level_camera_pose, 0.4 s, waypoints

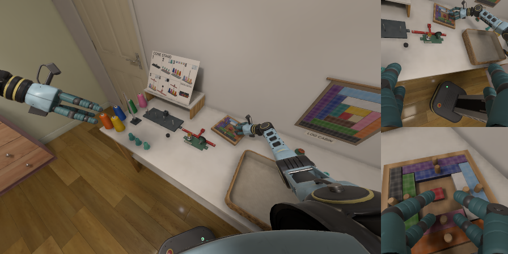R 328 648 597, -38 65 66, 87 0 49, 23, tips 19 -20 131, 19 20 131, -19 20 131, -19 -21 131. L -310 264 313, 70 68 24, 63 -41 -66, 112, tips 19 66 131, 19 -66 131, -19 -66 131, -19 66 131. Base. Camera 698, 0 73 68, 100 0 0
R582662399462565566587500549023t500500500i500500500m500500500r500500500 L423566328570568524563459434112t500500500i500500500m500500500r500500500 B500500500

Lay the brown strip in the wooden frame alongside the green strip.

R585645396468565569590500543023r500501500
